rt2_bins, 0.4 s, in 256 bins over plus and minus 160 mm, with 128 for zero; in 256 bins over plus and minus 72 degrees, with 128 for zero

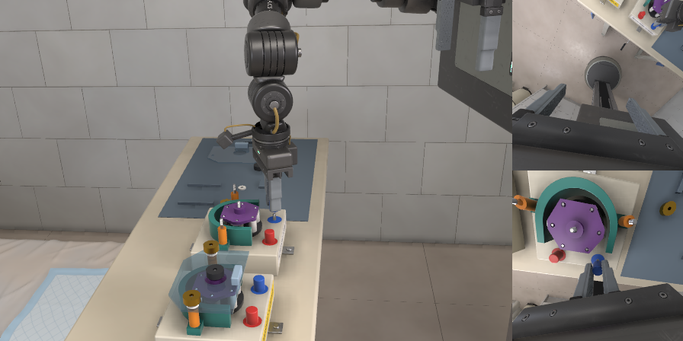R 495 -76 83, 0 0 -100, 8 -100 0, 16. L 256 142 403, 0 0 -100, 0 -100 0, 110. Base. Camera 684 932 623, -14 -90 -42, -98 18 -4

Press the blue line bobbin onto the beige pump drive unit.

0 128 128 125 128 128 128 254 128 128 128 128 128 128 0 128 128 128
